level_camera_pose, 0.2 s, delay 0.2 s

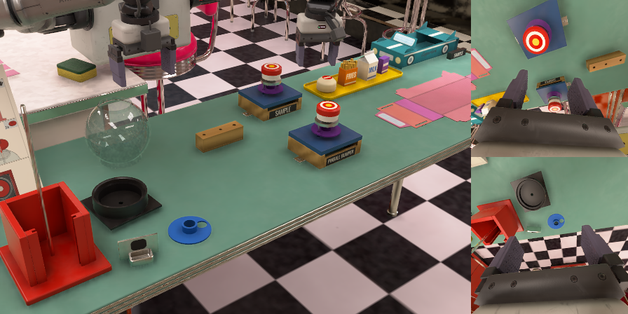R -169 428 1009, 0 100 0, 81 0 59, 94. L 198 493 1256, 0 100 0, -100 0 -10, 66. Camera 731, 1 52 85, 100 -2 0
R458607502500600500581500559094 L550623564500600500400500490066

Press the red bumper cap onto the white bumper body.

done
